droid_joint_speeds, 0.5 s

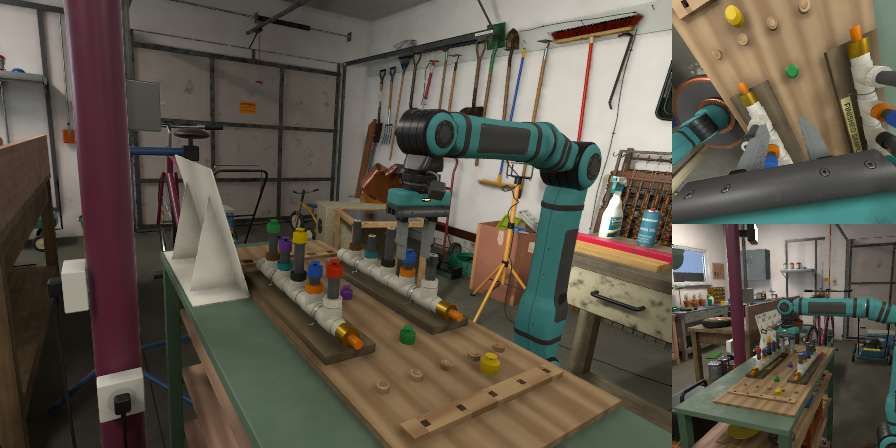R joints -1 -7 96 0 91 105, 583 5 164, 0 0 -100, 97 -24 0, 43. Camera 1125 525 376, -55 -80 -22, -83 55 6

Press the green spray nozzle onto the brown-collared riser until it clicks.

[-0.13, 0.11, 0.16, 0.00, -0.27, 0.13, 0.61]
